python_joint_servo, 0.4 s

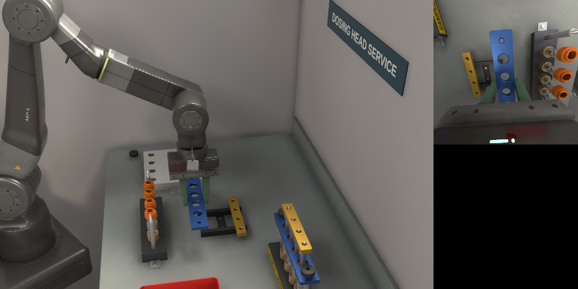R joints 39 25 92 0 63 -95, 356 -327 84, 0 0 -100, -82 57 0, 37. Torso joints 383. Camera -255 -1082 809, 58 64 -51, 73 -68 -2
arm.servo_j([0.686, 0.432, 1.606, -0.002, 1.097, -1.651])
arm.gripper.move(0.037)
torso.move(0.383)

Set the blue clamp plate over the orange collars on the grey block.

arm.servo_j([0.706, 0.210, 1.699, -0.001, 1.231, -1.671])
arm.gripper.move(0.027)
